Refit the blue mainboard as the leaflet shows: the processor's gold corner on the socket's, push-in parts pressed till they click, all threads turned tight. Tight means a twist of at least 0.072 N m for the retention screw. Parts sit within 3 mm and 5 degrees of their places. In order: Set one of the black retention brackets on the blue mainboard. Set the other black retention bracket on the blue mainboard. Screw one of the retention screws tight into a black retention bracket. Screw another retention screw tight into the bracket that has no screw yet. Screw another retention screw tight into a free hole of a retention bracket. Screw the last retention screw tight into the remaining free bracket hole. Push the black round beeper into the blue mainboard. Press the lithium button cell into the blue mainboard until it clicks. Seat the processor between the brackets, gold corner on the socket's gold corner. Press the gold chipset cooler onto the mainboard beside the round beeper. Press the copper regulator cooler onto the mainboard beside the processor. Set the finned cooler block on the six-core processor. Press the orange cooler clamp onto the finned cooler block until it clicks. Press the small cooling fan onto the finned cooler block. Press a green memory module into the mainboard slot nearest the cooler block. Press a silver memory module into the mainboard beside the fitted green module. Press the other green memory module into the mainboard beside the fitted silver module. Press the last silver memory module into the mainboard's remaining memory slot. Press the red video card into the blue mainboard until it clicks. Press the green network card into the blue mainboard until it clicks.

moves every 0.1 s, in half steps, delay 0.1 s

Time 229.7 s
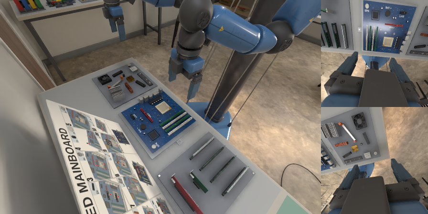C552 R454590437500600500445500583094e530551456 L525590343500600500445500584094e598555367

hold
B502501501
B507502503
B514503505
B520505508
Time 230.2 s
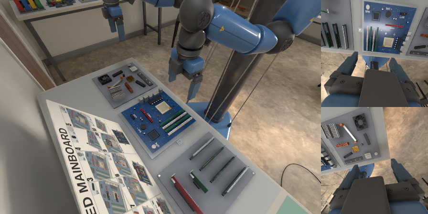C552 R454590435500600500444500583094e529551455 L525590342500600500445500583094e598555366

B525507510
B529508512
L498502496 B530509513
B530509513
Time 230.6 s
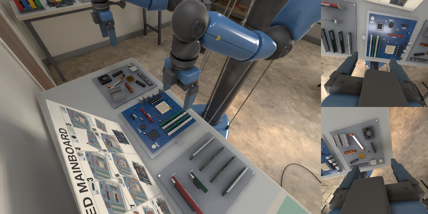C552 R444591418500600500441500581094e518551441 L519591327500600500441500581094e591555354

B529508512
B526507510
B521506508
B515504506
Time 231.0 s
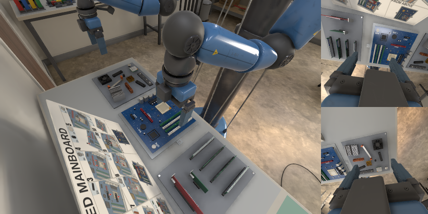C552 R437591403500600500439500579094e510551428 L515591315500600500439500579094e586555344

B509502504
R504496505
hold
hold
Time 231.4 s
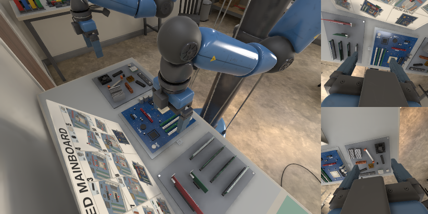C552 R435591400500600500438500579094e509551426 L514591312500600500438500579094e584555342

hold
hold
hold
R499502498 L499504498
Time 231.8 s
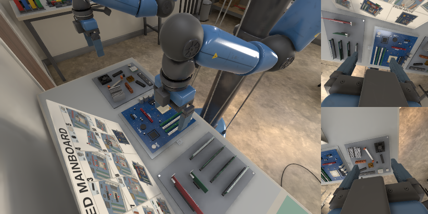C552 R436590401500600500438500579094e509551426 L514590313500600500438500579094e585555342

R500512500e500512500 L500512500e500512500
R501528502e500530500 L501528502e500530500
R501542502e500542500 L501540502e500542500
R500548500e503544501 L500548500e503544501
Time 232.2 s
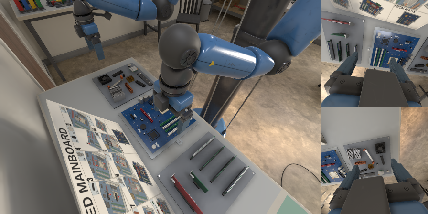C552 R436595401500600500438500579094e509554426 L514595313500600500438500579094e585558342

R500548500e503542501 L500548500e503542501
R500540500e500540500 L500540500e500540500
R500524500e497536499 L500524500e497536499
hold
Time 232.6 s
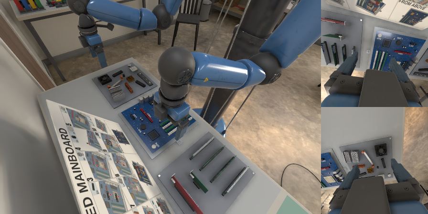C552 R436605401500600500438500579094e509564426 L514605313500600500438500579094e585568343

hold
hold
hold
hold
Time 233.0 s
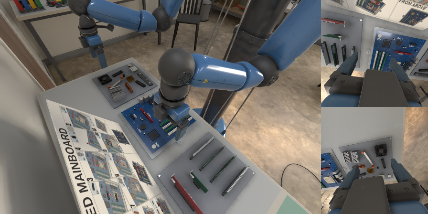C552 R436605401500600500438500579094e509566426 L514605313500600500438500579094e585570342

R509504500500508500460 L518506492
R520508500500516500460 L541510484
R532510499500524500460 L566514475
R539512500500530500500 L585516469
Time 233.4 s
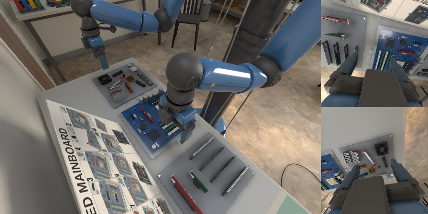C552 R439607401500600500447500585091e512568427 L522607310500600500438500579094e591572343

R544516500500534500460 L596514464
R544516500500536500460 L598512463
R542516501500536500466 L595510462
R542518501500534500500 L589508465
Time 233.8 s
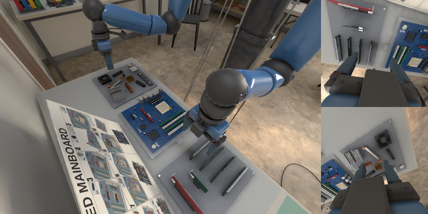C552 R449610401500600500472500596050e521571429 L543610301499600500438499579094e604575348

R541518499500534500500 L573508472
R543516498500536500500 L557506479
R544516500500536500500 L537504486
R542518501500536500500 L522504490
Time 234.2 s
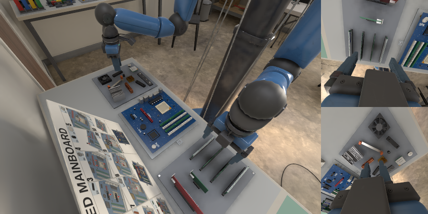C552 R458614401500600500499500600028e530573432 L556611296500600500438500579094e610575351

R542518501499536498500 L511502495
R542516501499534498500
R544516500500534500500 L500500500
R544516500500536500500
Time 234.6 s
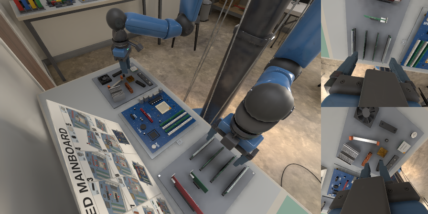C552 R467617401500600500522500597028e536574434 L557611296500600500438500579094e610575351

R541516499500536500500
R539516500500536500500
R533514501500536500500
R524514500500532500500
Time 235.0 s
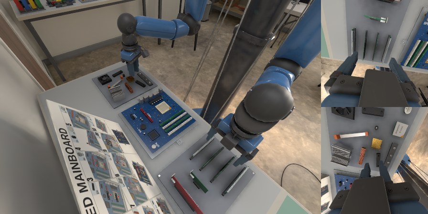C552 R476621401500600500551500586028e545575438 L557611296500600500438500579094e610575351

R522522499500522500500
R522530501500512500500
R518538501
R513542501
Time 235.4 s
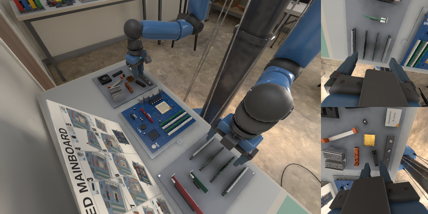C552 R480626401500600501561500579028e549575440 L557612296500600500438500579094e610575351

R506534499
R500522500
R500512500
hold
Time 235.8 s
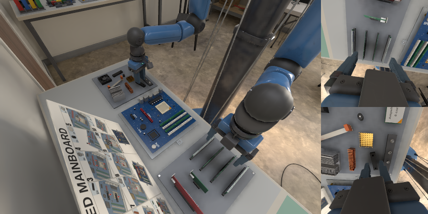C552 R481633401500600501561500580028e550575441 L557611296500600500438500579094e610575351

R500500500500502500500
hold
hold
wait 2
R500512500497500499500
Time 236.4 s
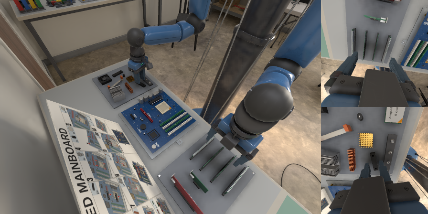C552 R481633401500600501561500579028e550575441 L557611296500600500438500579094e610575351

R498524501
R499524503
R498518501
hold
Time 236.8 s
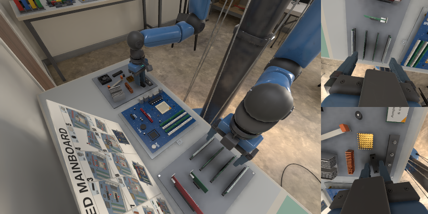C552 R481638401500600499561500579028e550575441 L557611296500600500438500579094e610575351

R500502500
hold
R500500500500500500482
hold
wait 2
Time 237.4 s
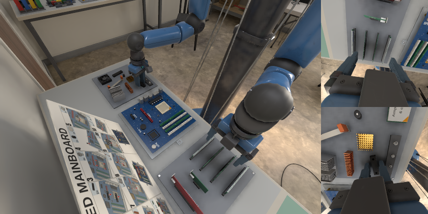C552 R481639401500600499561500579028e550575441 L557612296500600500438500579094e610575351

hold
hold
R502498499500500500493
hold
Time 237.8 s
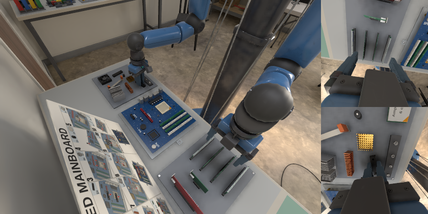C552 R481638401500600499561500579015e550575441 L557612296500600500438500579094e610575351

R501500502
hold
R500500500
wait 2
R500484500
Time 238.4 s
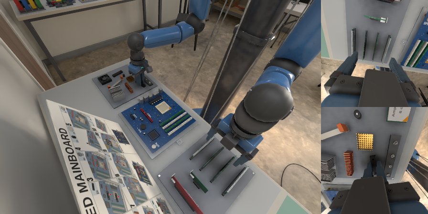C552 R481638401500600499561500579015e550575441 L557612296500600500438500579094e610575351

R501466497
R504448489
R511438475
R522450451500506500500
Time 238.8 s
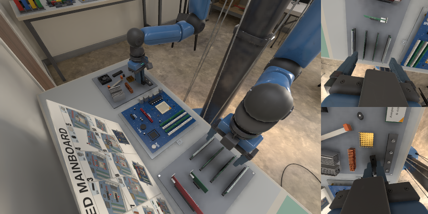C552 R482630399500600499561501579015e550575441 L557611296500600500438500579094e610575351

R533472426500512500500
R538488409500514500500
R540498402499514498500
R541500399499514498500
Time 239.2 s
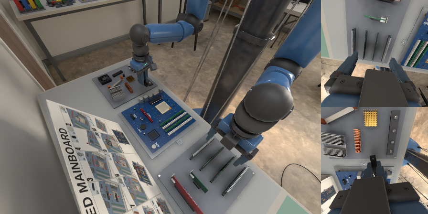C552 R488624385499600500567500574015e546575439 L557611296500600500438500579094e610575351

R543500400499514498500
R544500402500514500500
R541502405498514501500
R532510420497510499500
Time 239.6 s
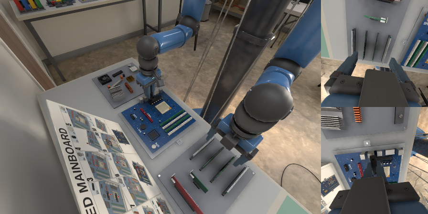C552 R498624361499600501575500566015e539574427 L557611296500600500438500579094e610575351

R524520441499508498500
R514526468
R504526489
R500522500
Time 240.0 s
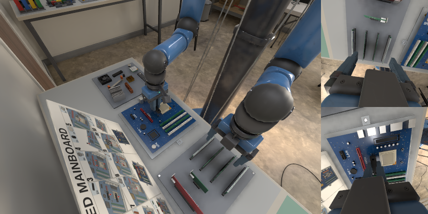C552 R503629350500600501578499562015e538573421 L557612296500600500438500579094e610575351

R501516502
R500508500
R500502500
hold
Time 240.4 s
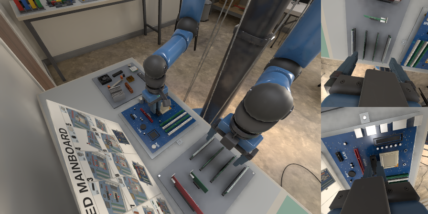C552 R503632350500600500578500562015e538573421 L557611296500600500438500579094e610575351

hold
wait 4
R501498502
hold
hold
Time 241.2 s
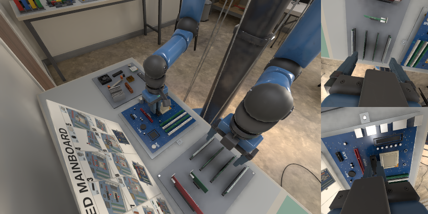C552 R503632350500600500578500562015e538573422 L557612296500600500438500579094e610575351

hold
R498508501
R498516501
R498516501
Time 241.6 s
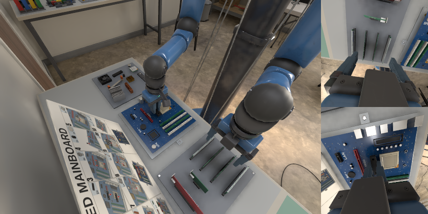C552 R503633350500600500578500562015e538573422 L557612296500600500438500579094e610575351

R500512500
R501512502
R501512502500502500500
hold
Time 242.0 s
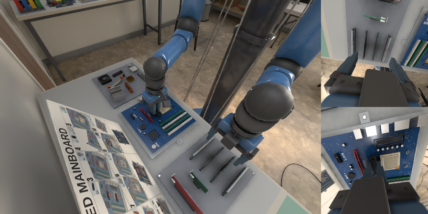C552 R502634350500600499578501562015e538573422 L557611296500600500438500579094e610575351

hold
R501494502
R501484502
R501482502
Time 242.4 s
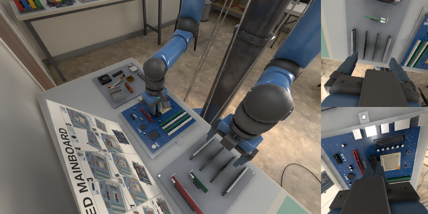C552 R502633350500600500579500562015e538573422 L557612296500600500438500579094e610575351

R501488502
R500494500
hold
hold
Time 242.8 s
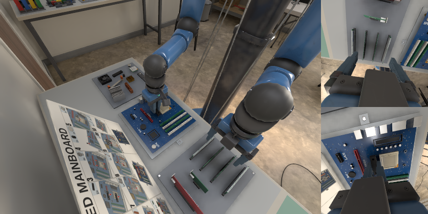C552 R502632350500600500579500562015e538573422 L557611296500600500438500579094e610575351

hold
hold
hold
hold
R500508500
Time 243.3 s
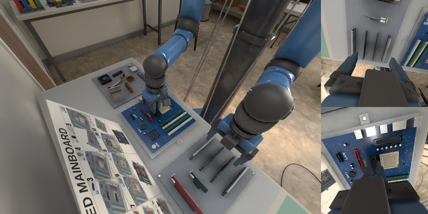C552 R502632350500600500579500562015e538573422 L557611296500600500438500579094e610575351

R499514498
R499516498
R500514500
hold
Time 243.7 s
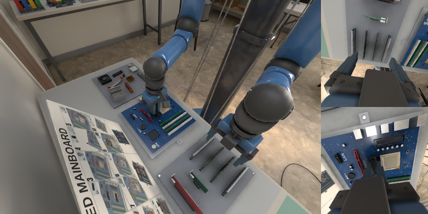C552 R502634350500600500579500562015e538573422 L557611296500600500438500579094e610575351

hold
R500502500500498500510
R500502500500498500507
hold
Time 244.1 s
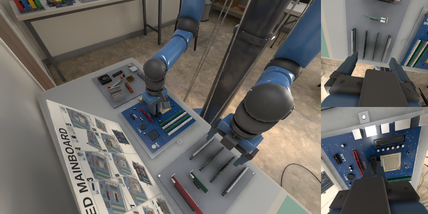C552 R502635350500600500578500562015e538573422 L557611296500600500438500579094e610575351

hold
hold
hold
R500496500
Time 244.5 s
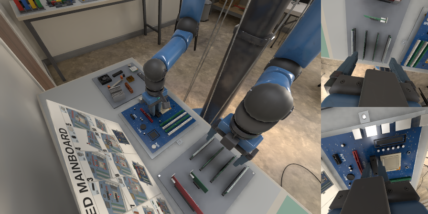C552 R502635350500600500578500562022e538573422 L557612296500600500438500579094e610575351

R499480503
R498464505
R489458514500498500500
R480462524500492500506
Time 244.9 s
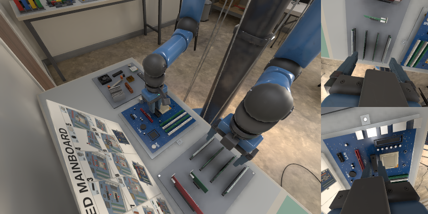C552 R501629351500600500578500563022e538573423 L557612296500600500438500579094e610575351

R476478530500480500500
R474492535500468500500
R467498543500464500500
R460500548500464500500
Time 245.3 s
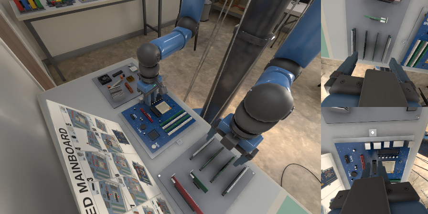C552 R495626359500600499563501578028e538574427 L557612296500600500438500579094e610575351

R458500554503464501500
R458500554501462502500
R458500554500462500500
R458500554500464500500
